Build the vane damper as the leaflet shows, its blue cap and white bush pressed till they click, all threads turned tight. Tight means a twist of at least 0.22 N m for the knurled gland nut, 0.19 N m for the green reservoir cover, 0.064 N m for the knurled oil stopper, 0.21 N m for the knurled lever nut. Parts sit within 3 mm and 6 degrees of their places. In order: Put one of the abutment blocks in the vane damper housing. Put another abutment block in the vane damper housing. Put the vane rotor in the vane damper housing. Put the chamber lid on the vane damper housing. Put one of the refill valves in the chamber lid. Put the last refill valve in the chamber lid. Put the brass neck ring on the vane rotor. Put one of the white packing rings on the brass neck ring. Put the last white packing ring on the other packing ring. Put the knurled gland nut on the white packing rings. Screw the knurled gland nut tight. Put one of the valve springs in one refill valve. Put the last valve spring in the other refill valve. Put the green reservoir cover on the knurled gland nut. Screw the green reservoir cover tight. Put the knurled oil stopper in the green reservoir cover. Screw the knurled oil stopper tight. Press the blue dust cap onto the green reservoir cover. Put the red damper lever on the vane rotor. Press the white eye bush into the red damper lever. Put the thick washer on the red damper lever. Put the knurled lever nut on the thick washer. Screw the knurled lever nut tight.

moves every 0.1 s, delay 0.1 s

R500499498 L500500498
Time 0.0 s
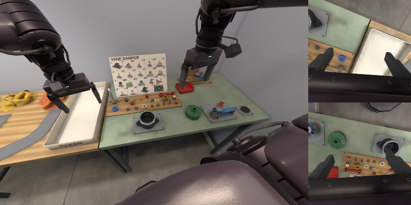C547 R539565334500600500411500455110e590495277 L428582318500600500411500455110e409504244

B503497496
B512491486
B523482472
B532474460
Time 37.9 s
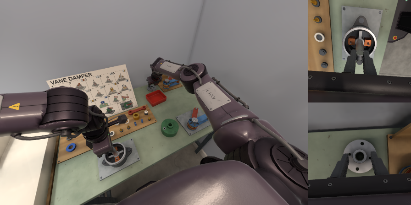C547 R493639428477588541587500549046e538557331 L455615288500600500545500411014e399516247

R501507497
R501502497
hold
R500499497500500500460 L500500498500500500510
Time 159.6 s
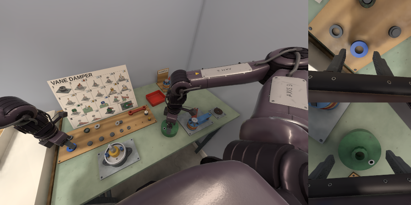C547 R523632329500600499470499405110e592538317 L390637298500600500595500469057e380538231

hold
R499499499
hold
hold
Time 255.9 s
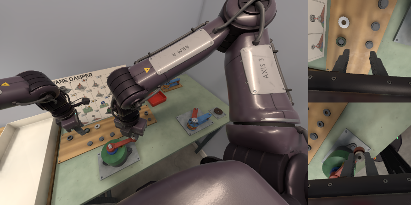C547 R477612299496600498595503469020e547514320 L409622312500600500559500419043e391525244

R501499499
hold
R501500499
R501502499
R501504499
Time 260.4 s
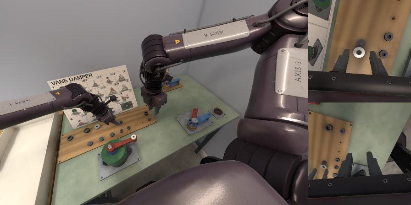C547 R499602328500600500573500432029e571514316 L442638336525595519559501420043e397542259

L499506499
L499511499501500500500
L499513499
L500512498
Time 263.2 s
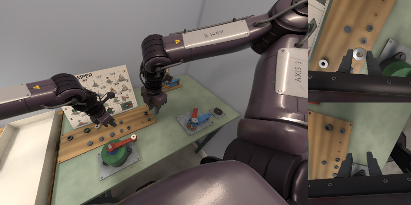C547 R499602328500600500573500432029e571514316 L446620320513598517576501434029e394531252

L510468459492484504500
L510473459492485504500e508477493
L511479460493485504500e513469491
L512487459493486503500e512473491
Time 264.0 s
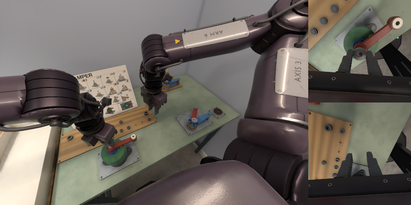C547 R499602328500600500573500432029e570514317 L454606289500600501595501469029e398515245

hold
hold
L501499499
hold
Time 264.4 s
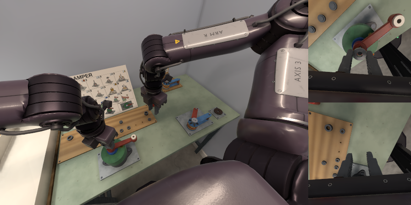C547 R499602328500600500573500432029e571514316 L454607288500600500595500469029e398515245

hold
L500500499
L500501499
L500502499
L500503499
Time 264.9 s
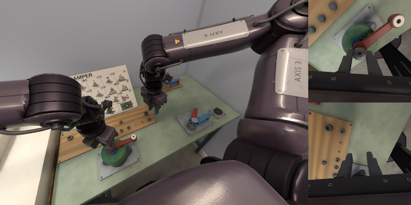C547 R499602328500600500573500432029e571514316 L455607288500600500595500469029e398515245

L500504498
L500504498
L500505499
L500505499
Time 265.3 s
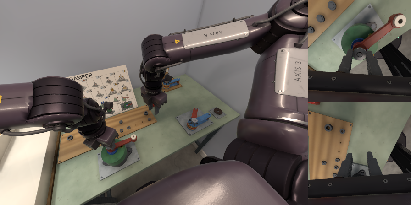C547 R499602328500600500573500432029e571514316 L454609288500600500595500469028e398516246

L500504499
L500504499
L500504499
L500504499
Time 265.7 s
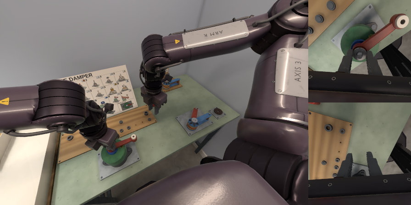C547 R499602328500600500573500432029e571514316 L455611288500600500595500469028e398517247

L500503499
L500499499
hold
hold
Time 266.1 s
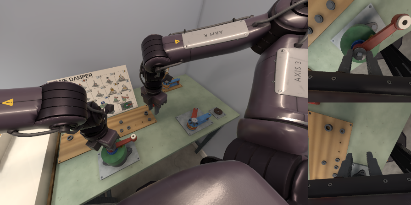C547 R499602328500600500573500432029e570514317 L454612288500600500595500469028e398518247

hold
hold
hold
L500500499500500500510
L500500499500500500509
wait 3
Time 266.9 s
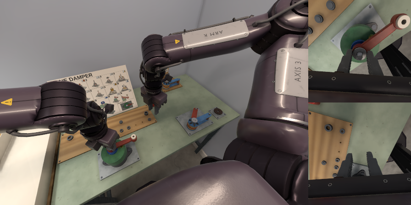C547 R499602328500600500573500432029e570514316 L454612288500600500595500469038e398518247

hold
L501498499
L500492499
L499485499
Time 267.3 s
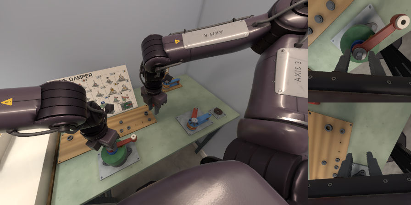C547 R499602328500600500573500432029e571514316 L455611288500600500595500469037e398518247

L496482502500496500500
L492483507500491500508e501491492
L485489514500483500500e501494495
L480497519500476500500e501495497
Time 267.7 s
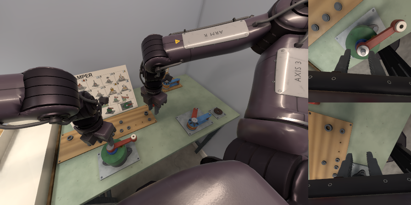C547 R499602328500600500573500432029e571514317 L452604291500600500598500479037e398514244

L475506524500470500500e502498501
L472512527500465500500e500507507
L471518528500462500500e497516512
L471522527501461500500e496520514
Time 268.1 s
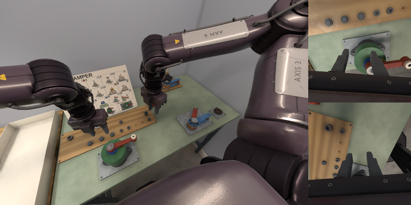C547 R499602328500600500573500432029e570514316 L440608302500600499596500528045e398514244

L472524527501461501500e497521515
L472525527500461501500e499522517
L472525527500461500500e501523517
L472524528501461500500
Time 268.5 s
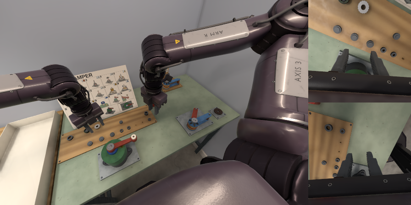C547 R499602328500600500573500432029e571514316 L427619315500600499563501578045e397524251

L472524527501462501500
L473524525501464501500
L480522519501471500500
L487519513501479500500
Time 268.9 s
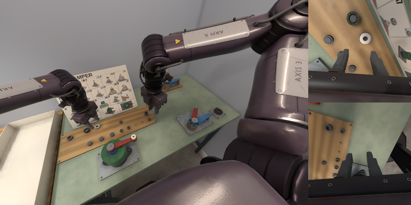C547 R499602328500600500573500432029e571514316 L415630326500600500511500599045e398534257

L493517507500489500500
L497515502
L499508499
L500501499
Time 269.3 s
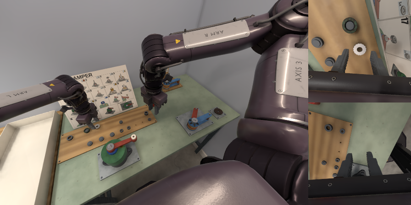C547 R499602328500600500573500432029e571514316 L412637329500600499496501600045e399541261

hold
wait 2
R495502492497500503515 L500503499
R488505484492500508500 L500507499501500500500
R479510472485500514500 L501512498
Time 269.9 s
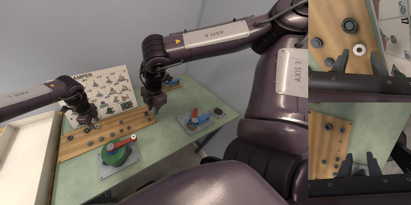C547 R498602327498600498573500432029e572515316 L412638330500600500497500600045e399541261

R472513462480500519500 L501514498
R469514458478500522500e519535508 L500512499
R470512460478500521500 L500508499500500501460
R479507471485500515500 L500504498500500501460
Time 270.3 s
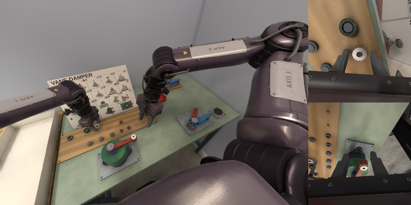C547 R487608312473592471573500432044e579528320 L412644330500600500497500600045e399544261

R488503484492500508500 L500500498500500500460
R491505487495500505500
R490510486496500504500 L499499499500500500466
R490513488
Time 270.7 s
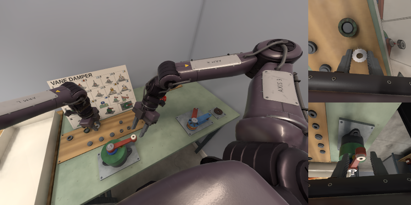C547 R480611303460581457573500432044e582536322 L412645329500600500497500600031e399545262

R492513491499500501492
R494509494
R496505498500500500485
hold
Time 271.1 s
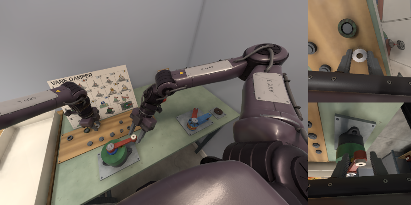C547 R476616299458579455574500432044e579539324 L412645329500600500497500600031e399545262

R500500499
hold
L501498498
L501492498
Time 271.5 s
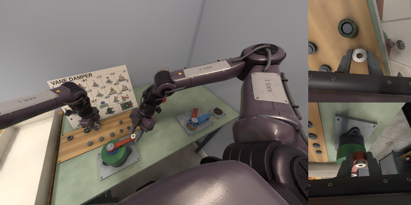C547 R476617300458579455574500432029e578539324 L412645330499600500497500600031e399545262

L500484498
L503474495
L509467490
L517466482
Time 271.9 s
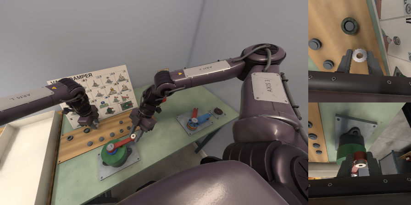C547 R476617300458579455574500432029e578539324 L413638329499600500497500600031e398542260

L524470475
L527472471e497476487
L528472470e499474487
L529472470e502473487
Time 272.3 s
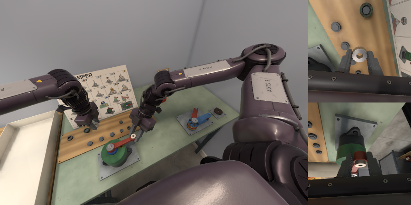C547 R476617300458579455574500432029e578539324 L423625320499600501497499600031e395532254

L529472470e503475488
L530472470e505474487
L530473469e506477488
L531476468e505482489
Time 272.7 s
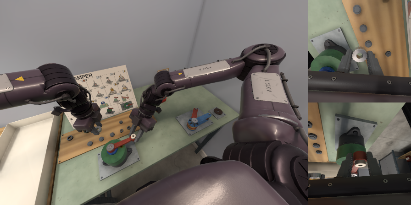C547 R476617300458579455574500432029e578539324 L435612307499600501497499600031e396521247

L531480468e508480490
L530489469e508484494
L528497472e504494499
L519504480e502501503
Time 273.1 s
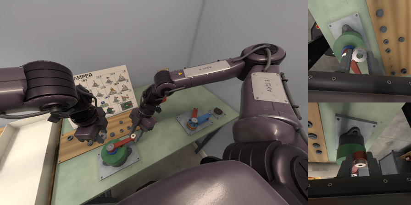C547 R476617300458579455574500432029e578539325 L449604294499600501497499600031e399512243

L510507489e501503505
L504505496
hold
hold
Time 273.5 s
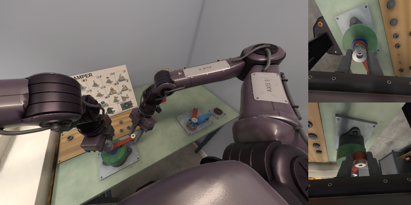C547 R476617300458579455574500432029e578539324 L455606288499600500497500600031e400512244

hold
hold
L500501499
L500502499
L500503498
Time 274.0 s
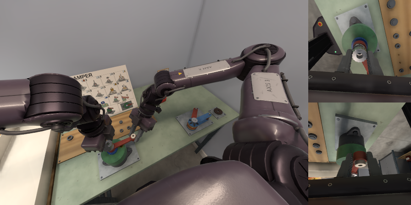C547 R476617300458579455574500432029e578539325 L455607288500600500497500600031e400513244

L500504498
L500504499
L499503499
L499503499
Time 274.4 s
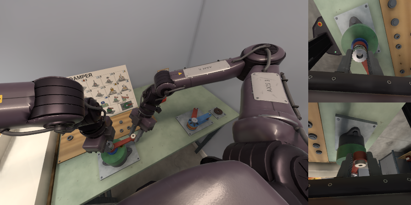C547 R476617300458579455574500432029e578539324 L455609288500600500497500600031e399513245

L500503498
L500499499
hold
hold
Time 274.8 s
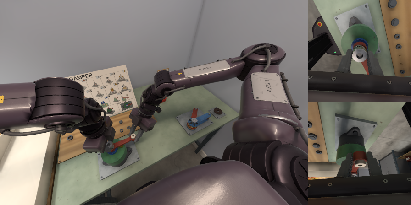C547 R476617300458579455574500432029e578539325 L455609288500600500497500600031e399514245

hold
hold
hold
L500499498500511500500
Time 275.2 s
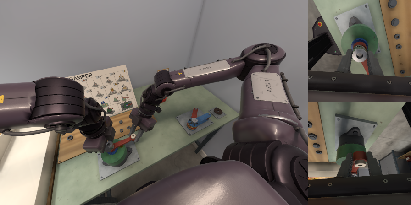C547 R476617300458579455574500432029e578539325 L455609288500600500497500600031e399514245

L500499498500525500500
L500499498500539500500
L500500498500549500500e504492497
L500500498500553500500
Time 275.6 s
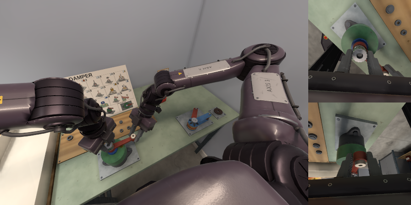C547 R476617300458579455574500432029e578539324 L455609288500600500541500591031e400513245

L500499499500554500500e505491496
L500499499500554499500
L500499499500554499500e505491496
L500499498501555500500
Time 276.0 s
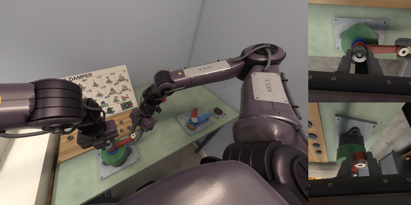C547 R476617300458579455574500432029e578539325 L455609288500600500595500532031e402509243

L500500498501554500500
L500499499500554499500e507492497
L500499500500554499500
L500499499500554500500
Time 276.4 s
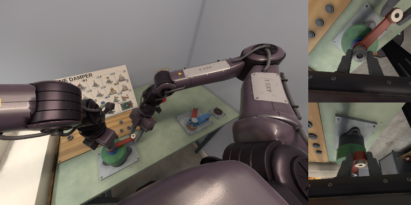C547 R476617300458579455574500432029e578539325 L454609288500600500587500451031e405505241

L500500499500554500500e509492497
L500500499500555500500
L500499499500555500500
L500499499500554500500e511491498
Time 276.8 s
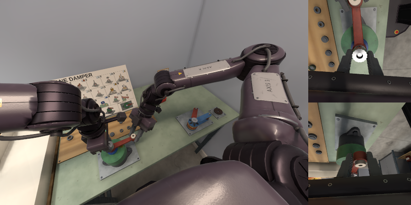C547 R476616300458579455574500432029e578539325 L454609288500600500522500403031e409501240

L500500499499554500500
L500499499500555500500
L500499499500552500500e513491498
L500499499500542500500
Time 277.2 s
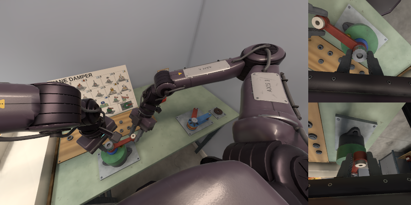C547 R476617300458579455574500432029e578539324 L454609288500600500443500418031e413497238

L500500498500531500510
L500500498500517500508
hold
L500499499
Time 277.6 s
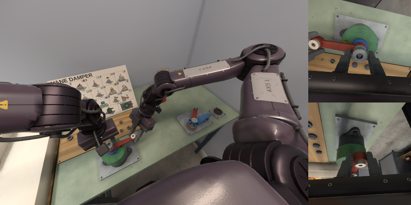C547 R476617300458579455574500432029e578539325 L454610288500600500416500445041e417494237

L500499499500498500500
L500499499500488500500
L500500499500475500500
L500500499500461500500
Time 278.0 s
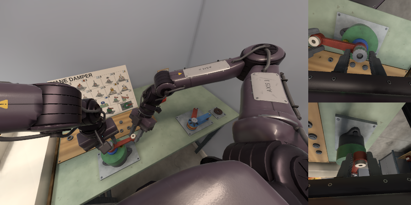C547 R476617300458579455574500432029e578539325 L454609288500600500424500435039e416495237

L500499498500449500500e491508504
L500499498500445500500
L499500499500444500500
L500500499500444500500
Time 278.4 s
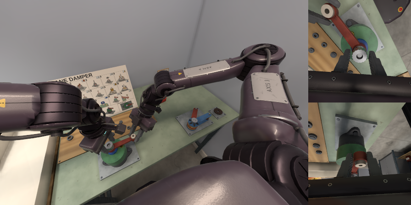C547 R476617300458579455574500432029e578539325 L455609288500600499490499400039e412498239

L500500499500444501500e492509505
L500499499500444501500
L500499498500444500500e492509504
L500500498500443500500
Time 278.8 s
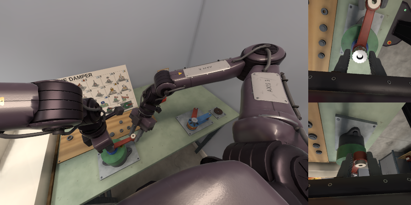C547 R476616300458579455574500432029e578539324 L455609288500600500570500428039e407503241

L500500499500444500500
L500499499500444500500e493509504
L499499498500444501500
L500500498500444501500
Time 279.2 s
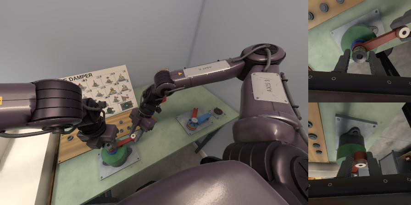C547 R476617300458579455574500432029e578539324 L455609288501600500600499507039e404507242

L500500499500444500500e494509504
L500500499500444500500
L500499498500444500500
L500499499500444500500e496509504
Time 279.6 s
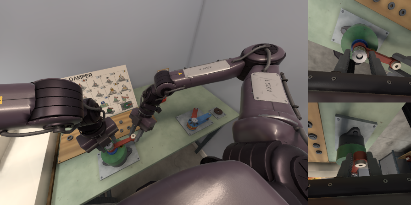C547 R476617300458579455574500432029e578539324 L455609288500600500560500580039e401511244

L500500499500444500500
L500500498500444501500
L500500498500444501500e497507505
L500499499500444500500
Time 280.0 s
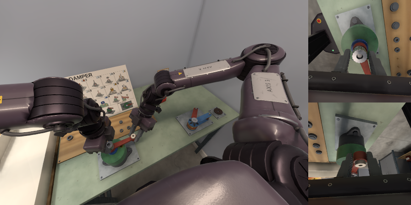C547 R476616300458579455574500432029e578539324 L454609288500600500479500598039e398515245

L500499499500443500500e498504502
L500500499500444500500e503497500
L501500499500446500500
L501499498500456500500e499504502
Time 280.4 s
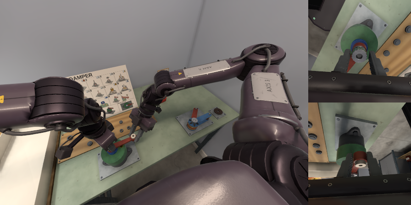C547 R476617300458579455574500432029e578539324 L455609288500600500412500547039e398516246

L500499499500468500461
L499500499500483500500
L500500498500495500500
L500499498
